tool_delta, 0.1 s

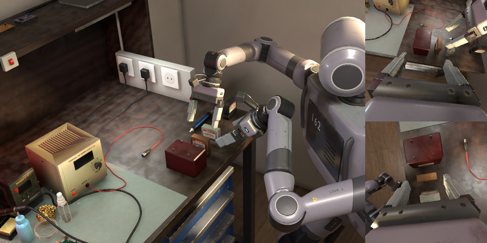R 1 880 1325, -26 88 -39, -83 0 56, 86. L 81 821 1161, -64 64 43, 56 0 83, 94. Camera 1001, -4 55 83, 100 8 0

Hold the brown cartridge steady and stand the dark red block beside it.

R503499487500500500508 L500500500
